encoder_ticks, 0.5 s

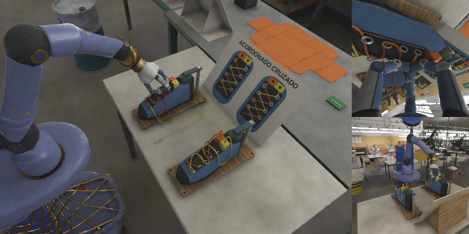R joints 16 24 36 111 -74 45 84, 603 4 147, 55 -37 -75, 77 -13 62, 0, tips 0 -10 133, 9 5 132, -3 3 133. Torso joints 459. Base. Camera 282 -612 856, 31 53 -79, 86 -51 0
2232,2318,2455,3315,1201,2557,3001,0,0,-10,133,9,5,132,-3,3,133,459,0,0,2048

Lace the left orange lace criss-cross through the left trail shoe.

2219,2328,2453,3308,1195,2564,3011,0,0,-6,131,6,3,130,1,0,129,459,0,0,2048
